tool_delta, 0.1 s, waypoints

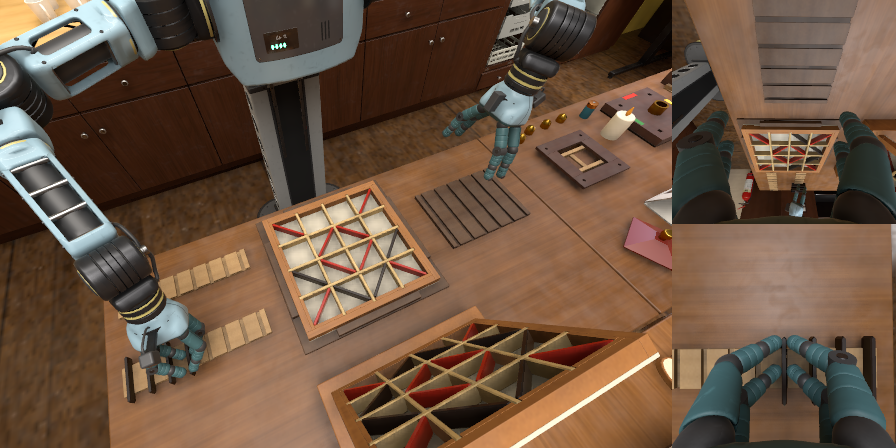R -270 590 114, 16 92 -35, -91 0 -42, 4, tips 19 -10 131, 19 11 131, -19 11 131, -19 -10 131. L 270 450 476, -27 95 -12, 42 0 -91, 112, tips 19 66 131, 19 -66 131, -19 -66 131, -19 66 131. Base. Camera 622, -1 83 56, 100 1 0

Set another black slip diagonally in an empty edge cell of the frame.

R500501500500500500496t500504500i500496500m500496500r500504500 L501500500501501500500t500500500i500500500m500500500r500500500 B500500500
